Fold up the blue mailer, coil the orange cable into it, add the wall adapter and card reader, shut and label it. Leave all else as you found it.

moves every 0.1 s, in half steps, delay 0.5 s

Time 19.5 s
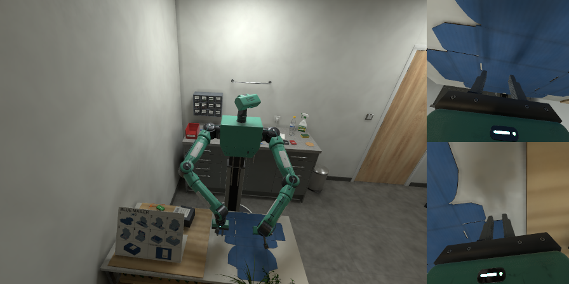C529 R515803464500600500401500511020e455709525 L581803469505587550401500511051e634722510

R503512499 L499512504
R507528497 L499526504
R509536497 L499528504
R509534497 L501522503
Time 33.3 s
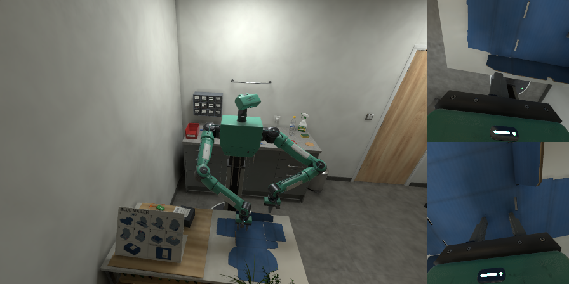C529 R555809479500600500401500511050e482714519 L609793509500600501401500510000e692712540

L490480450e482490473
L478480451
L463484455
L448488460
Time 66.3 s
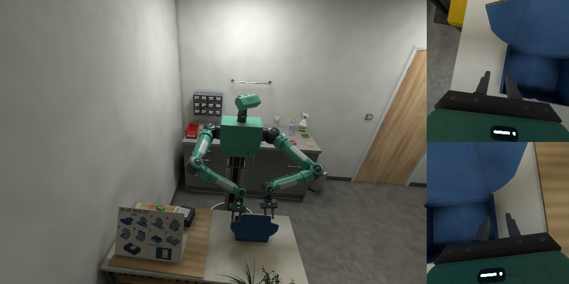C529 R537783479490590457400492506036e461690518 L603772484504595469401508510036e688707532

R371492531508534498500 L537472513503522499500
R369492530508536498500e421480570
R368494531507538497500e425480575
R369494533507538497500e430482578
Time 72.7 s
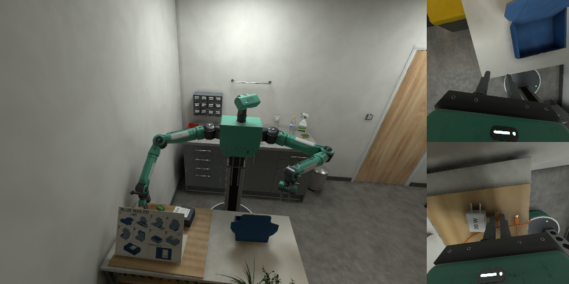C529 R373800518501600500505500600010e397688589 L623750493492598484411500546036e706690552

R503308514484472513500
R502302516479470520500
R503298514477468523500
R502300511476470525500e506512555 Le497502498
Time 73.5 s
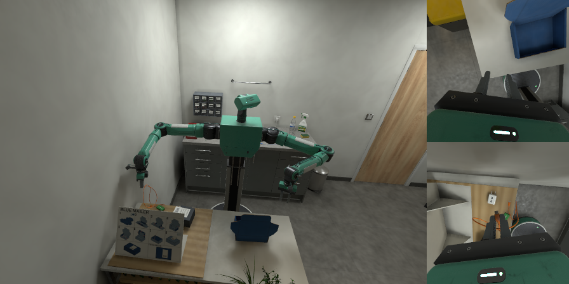C529 R374738521489598485478513597010e395679623 L623750493492598484411500546036e706690552

R502298508469478542500
R504296505470478545500
R502296504471480543500
R502298501472484541500
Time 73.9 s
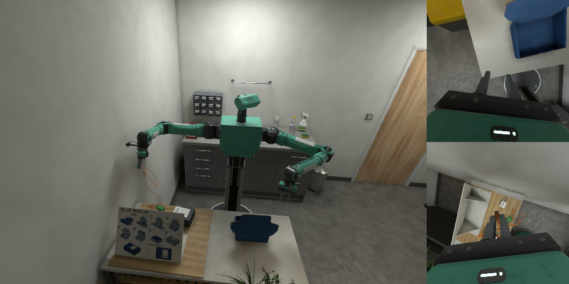C529 R374697523475590464456522587010e396681630 L623750493492599485411500546036e706690551

R501296498473486540500
R502292497475490541500
R504286498475492541500e504426423
R504286498474492538500e511414430
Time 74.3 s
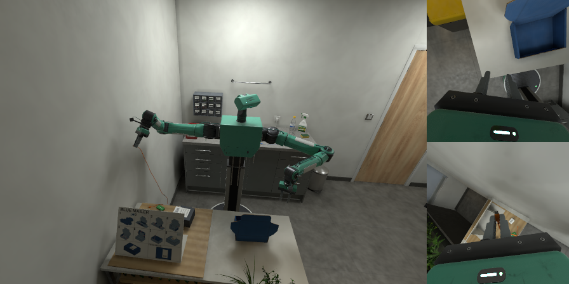C529 R373651525457567439434523572010e395678626 L623750493492598484411500546036e706690551

R504282501474494538500
R504292501478496536500
R506300499481496535500
R510310500484496530500
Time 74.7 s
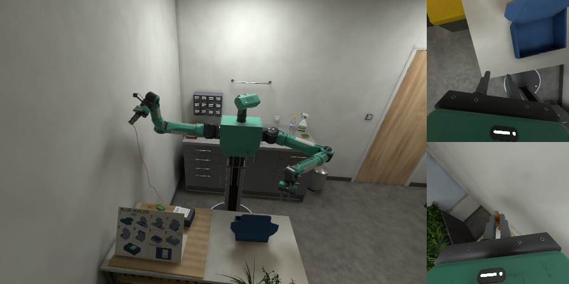C529 R373615525448544427425517564010e394667612 L623750493492598484411500546036e706690551

R523320501488494525500e557384454
R564324512485486514500
R611324525482476502500e581372484
R657336531478466490500e588378494
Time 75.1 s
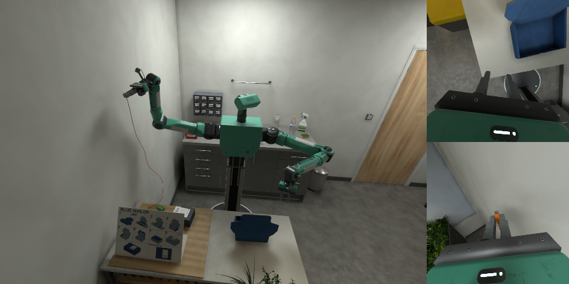C529 R373572526444519420419507558010e400647598 L623750493492598484411500546036e706690552

R685354533478460485500e593392495
R692400523483460482500
R686444507490464483500
R680478491493470486500
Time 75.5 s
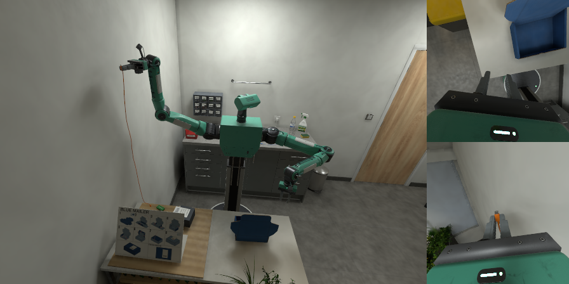C529 R381536527449503414414501552010e413622591 L623750493493599485411500546036e706690552

R678494480496476488500
R684500470500478490500
R697500466500478490500
R703498461500480490500
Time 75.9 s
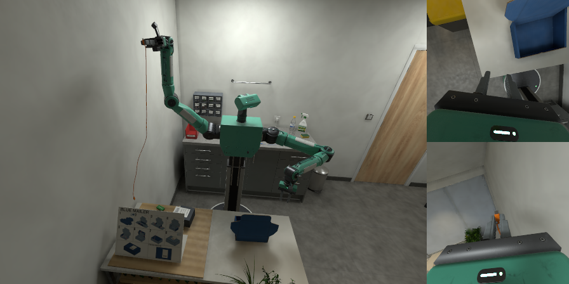C529 R423510533475495403404518523010e429605590 L624750493492598484411500546036e706690552

R703498456498480492500
R704500452500480493500
R696500449500478490500
R692500448501476488500e606478446
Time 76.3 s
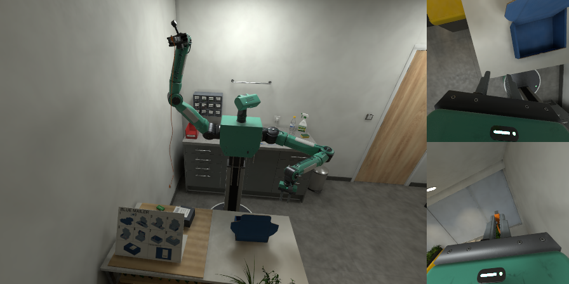C529 R455509528489495401404525509010e438600583 L623750493492599485411500546036e706690551

R688502451502474487500
R686510447500470486500
R680520445501466484500
R665528445502464482500
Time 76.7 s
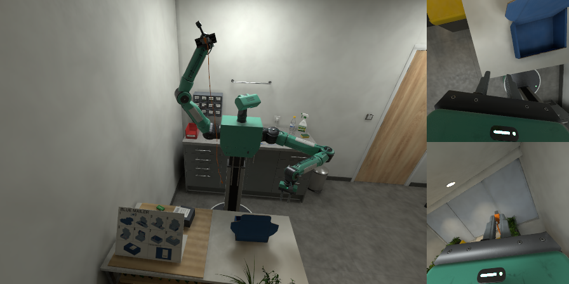C529 R498509518503496400405531496010e455593574 L624750493492598484411500546036e706690552

R648532445504466483500 L494496501499502502524
R626534452503468485500 L489494498497520505500
R606530461503472488500 L482490495496538509500e506492506
R585524468503476488500 L477488494494548513500e504488505
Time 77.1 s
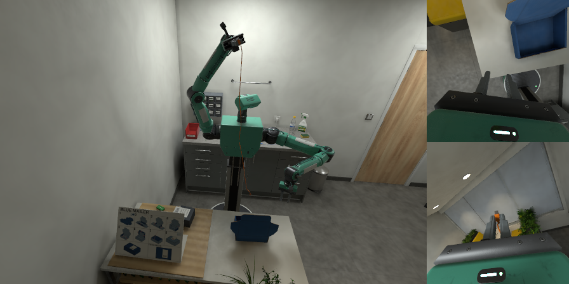C529 R543512505525495403412541475010e477591564 L624750493492598484411500546036e706690552

R564518476503482492500 L478486493493550514500e504494508
R542512485502488494500 L478486493493550514500e501498503
R524506492502492497500 L477488494492550512500e500502500
R507502500 L477488494492550512500
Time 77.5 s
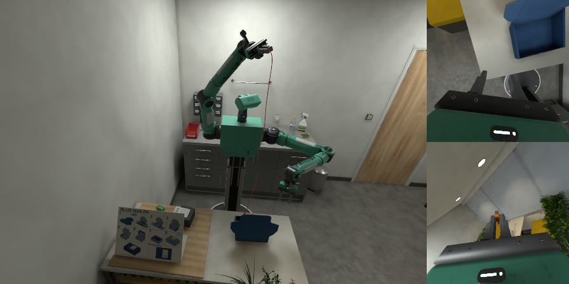C529 R568518495544495410423550460010e490596555 L623750492488598484416499554060e707690552

L477488494494550513500
L479486495493550514500
L479488495493550514500
L479488495494550513500
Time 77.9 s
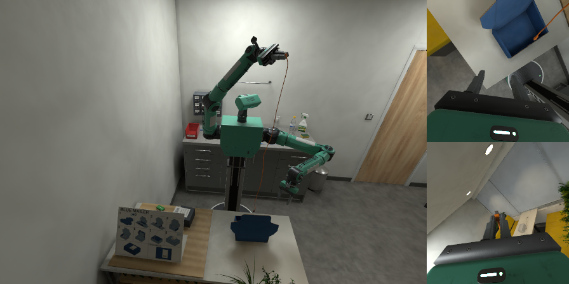C529 R582522489554495416432556452010e497598551 L618747490472595487444495583060e707689553

L479488495494550513500
L481486497491550513500
L482488498492546512500
L487492501496528507500
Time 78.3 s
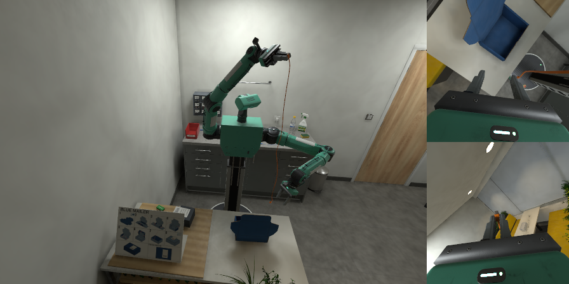C529 R582522489554495416432556452010e497598551 L614745489461592494473495596060e706690552

L493496503498512503500
hold
L498498503500500500500
hold
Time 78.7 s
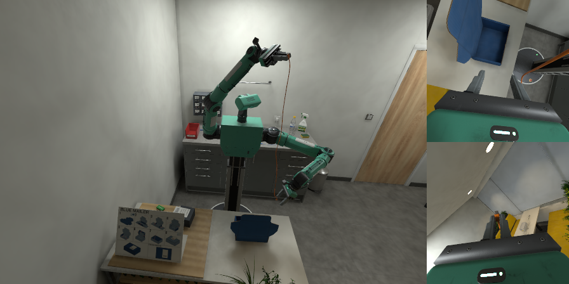C529 R582522489554495416432556452010e497598551 L611743488452588505509499600060e704692548

hold
hold
R492498504 L495496504
R492498504
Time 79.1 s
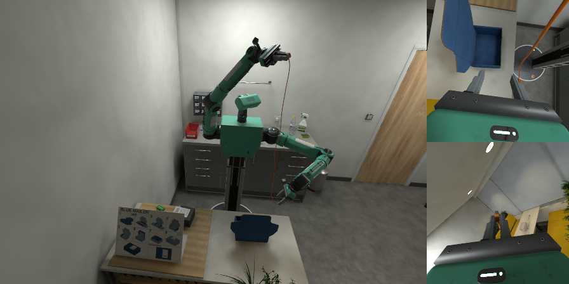C529 R582522489554495416432556452010e497598551 L610743487450586509518501598060e704692548

hold
hold
hold
hold
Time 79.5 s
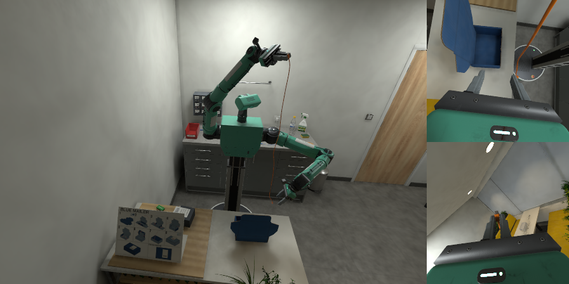C529 R582522489554495416432556452010e497598551 L610743487451586509518500598060e703692548

hold
hold
hold
hold
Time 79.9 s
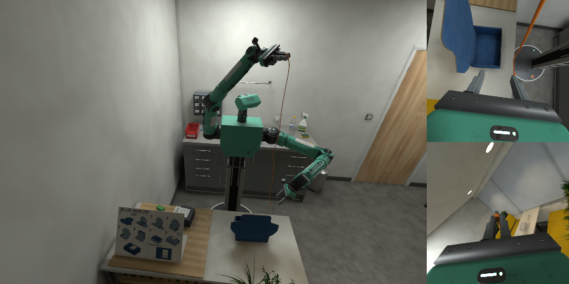C529 R582522489554495416432556452010e497598551 L609743488451586509518500598060e703692547

hold
hold
hold
hold
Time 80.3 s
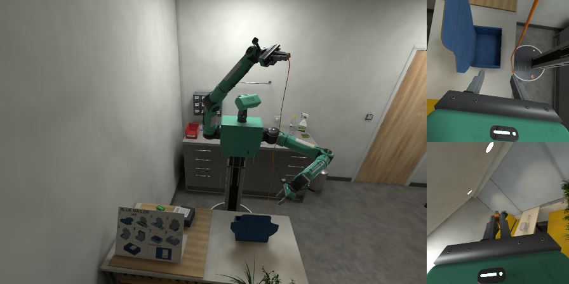C529 R582522489554495416432556452010e497598551 L609743488451586509518500598060e703692547

hold
hold
hold
hold
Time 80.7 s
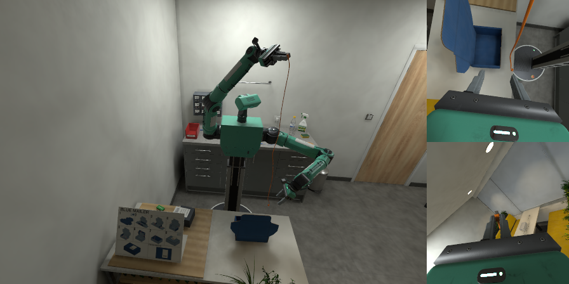C529 R582522489554495416432556452010e497598551 L609743488451586509518500598060e703692547

hold
hold
hold
hold
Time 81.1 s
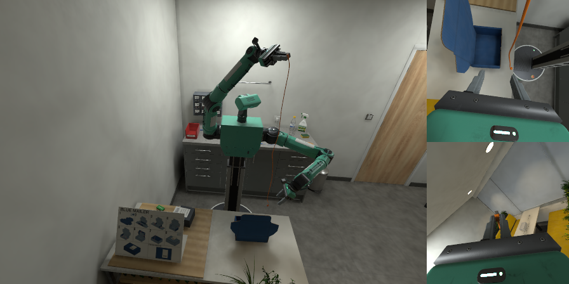C529 R582522489554495416432556452010e497598551 L609743488451586509518500598060e703692547

hold
hold
hold
hold
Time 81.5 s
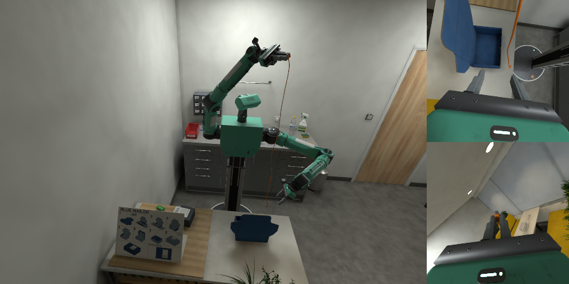C529 R582522489554495416432556452010e497598551 L609743488451586509518500598060e703692547

hold
hold
hold
hold
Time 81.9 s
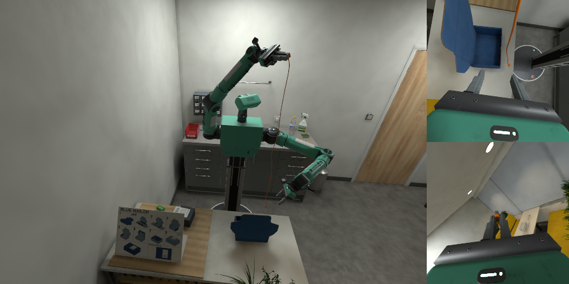C529 R582522489554495416432556452010e497598551 L609743488451586509518500598060e703692547

hold
hold
hold
hold
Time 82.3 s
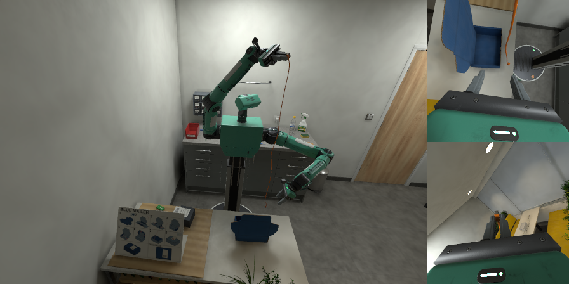C529 R582522489554495416432556452010e497598551 L609743488451586509518500598060e703692547

hold
hold
hold
hold
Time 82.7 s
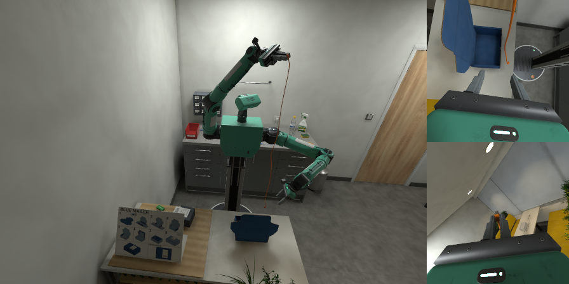C529 R582522489554495416432556452010e497598551 L609743488451586509518500598060e703692547

hold
hold
hold
hold
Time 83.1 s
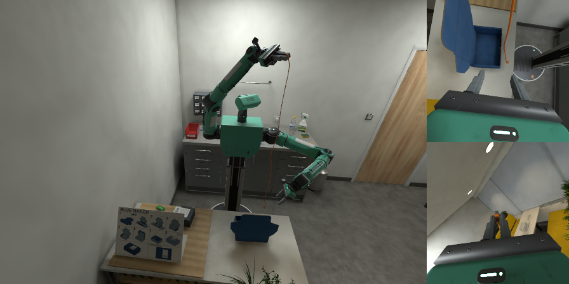C529 R582522489554495416432556452010e497598551 L609743488451586509518500598060e703692547

hold
hold
hold
hold
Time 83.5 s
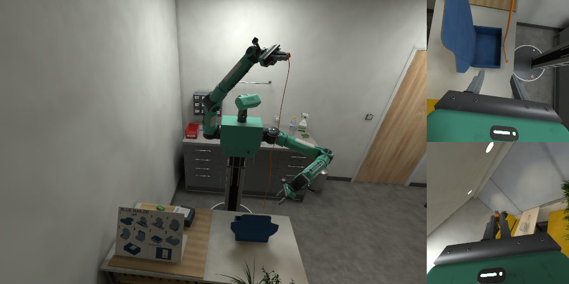C529 R582522489554495416432556452010e497598551 L609743488451586509518500598060e703692547

hold
hold
hold
hold
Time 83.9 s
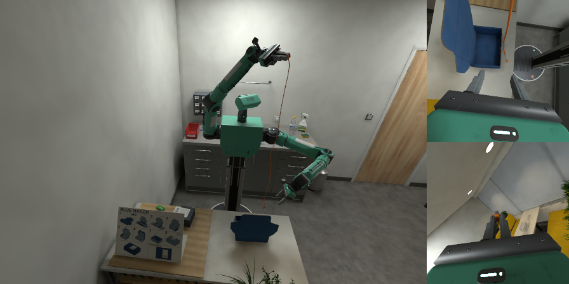C529 R582522489554495416432556452010e497598551 L609743488451586509518500598060e703692547

hold
L487530513504506515496e499512502
L475562522509514533500e497530505
L472580527512518539500
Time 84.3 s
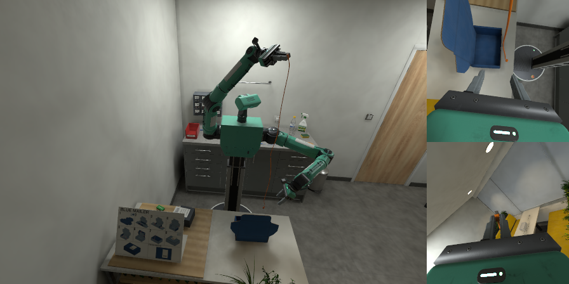C529 R582522489554495416432556452010e497598551 L609743488451586509518500598060e703692547

L472580527511518541500
R495500504 L471582529511516541500
L468580529512514539500
L458568530509512533500
